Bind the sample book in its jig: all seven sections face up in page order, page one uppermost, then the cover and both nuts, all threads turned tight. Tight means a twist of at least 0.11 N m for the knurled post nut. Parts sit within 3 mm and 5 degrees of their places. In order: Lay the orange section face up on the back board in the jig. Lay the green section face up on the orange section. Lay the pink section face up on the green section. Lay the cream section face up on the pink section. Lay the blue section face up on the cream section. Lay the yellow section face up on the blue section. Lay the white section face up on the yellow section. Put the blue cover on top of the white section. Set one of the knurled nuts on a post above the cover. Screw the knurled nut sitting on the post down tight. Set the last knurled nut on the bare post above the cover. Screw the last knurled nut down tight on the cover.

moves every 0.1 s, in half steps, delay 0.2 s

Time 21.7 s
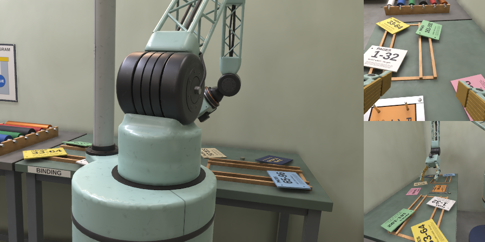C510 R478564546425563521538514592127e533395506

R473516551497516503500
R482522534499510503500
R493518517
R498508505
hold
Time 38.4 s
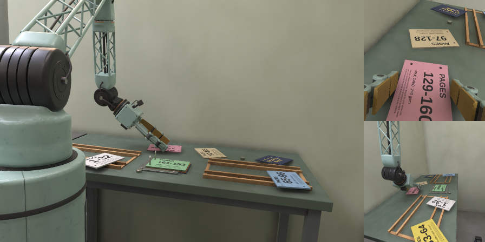C510 R483581579579561499499500400103e416416546

R530420513500476500500
R537446517499468498500
R542472517501462497500
R539484516501462497500
R539490514502462499500
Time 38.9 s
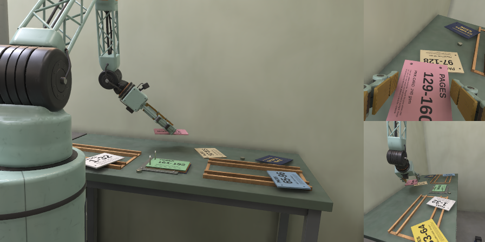C510 R490564582577562517522500402103e424399532

R536492511500462500500
R531492504500460500500
R528492501502460499500
R527494497502460499500
R525494492501460502500
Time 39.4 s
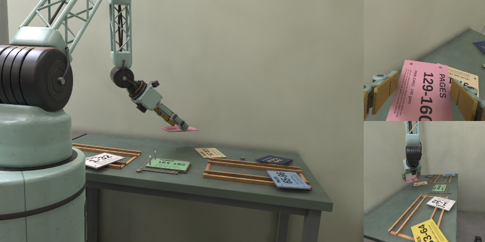C510 R499562584567561542554500416103e438394525

R520494485501460502500
R516492480501460502500
R513492476503460501500
R511494471501460502500
R507494466501460502500
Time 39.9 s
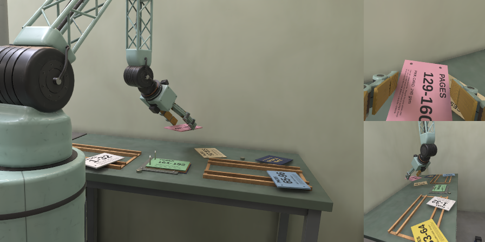C510 R504560580548561563579500439103e458391516

R505494460501460502500
R502494457501460502500
R501492453501460502500
R497492448501458502500
R493492443501458502500
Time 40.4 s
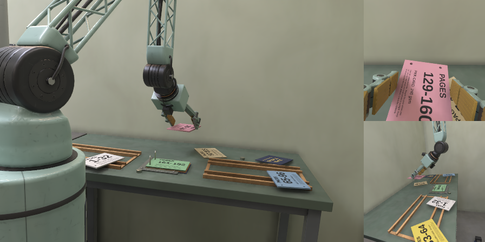C510 R504558570525561575595499469103e479388501

R492494439501458504500
R489494438501460504500
R487494432501460502500
R484494429501460502500
R482494424501458502500
